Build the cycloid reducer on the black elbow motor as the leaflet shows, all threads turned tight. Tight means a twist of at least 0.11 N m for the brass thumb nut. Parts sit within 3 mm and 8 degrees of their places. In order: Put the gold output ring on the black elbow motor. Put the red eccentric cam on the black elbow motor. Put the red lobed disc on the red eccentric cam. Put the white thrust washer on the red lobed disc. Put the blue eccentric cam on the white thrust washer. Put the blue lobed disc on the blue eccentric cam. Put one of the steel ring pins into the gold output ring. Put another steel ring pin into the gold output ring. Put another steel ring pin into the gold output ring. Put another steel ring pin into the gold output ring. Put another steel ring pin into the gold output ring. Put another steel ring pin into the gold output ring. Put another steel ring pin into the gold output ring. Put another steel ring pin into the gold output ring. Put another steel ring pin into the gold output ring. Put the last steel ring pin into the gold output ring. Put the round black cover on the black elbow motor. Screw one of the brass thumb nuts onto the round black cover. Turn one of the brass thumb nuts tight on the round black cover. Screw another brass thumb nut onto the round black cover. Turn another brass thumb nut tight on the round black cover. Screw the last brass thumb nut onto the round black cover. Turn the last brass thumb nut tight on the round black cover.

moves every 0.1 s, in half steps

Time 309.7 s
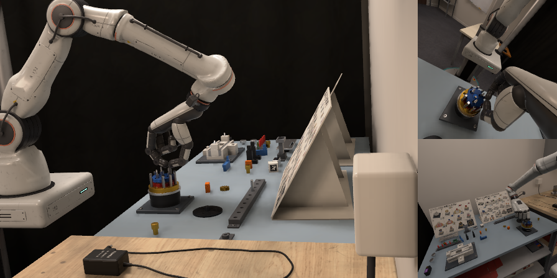C511 R466584578493600502409493541000t525554655i526577657m509564589r486561579l469560572e411477582

Rm500500501r500500501
R500494504t500504498l501499501
R501490507
R499492506
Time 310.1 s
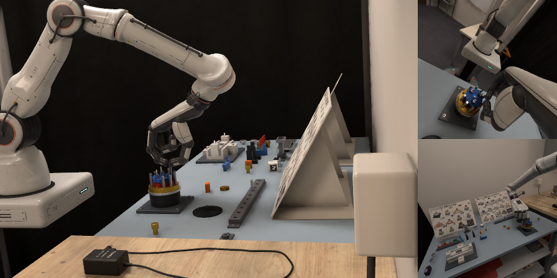C511 R466583579493600502409493541000t525554654i526577657m509564590r486561581l469559573e411477582

R499496502
hold
hold
R494502498497500497500
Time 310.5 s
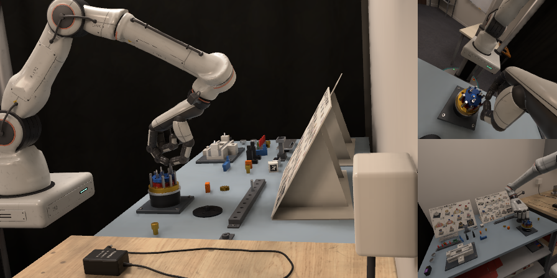C511 R466582579493600502409493541000t525554654i526577657m509564590r486561581l469559573e411477582

R493504497494500493500
R493504497
R495502496t501505497i501495497r500500499
R498502495t501504498i501496498m500500499l500501499
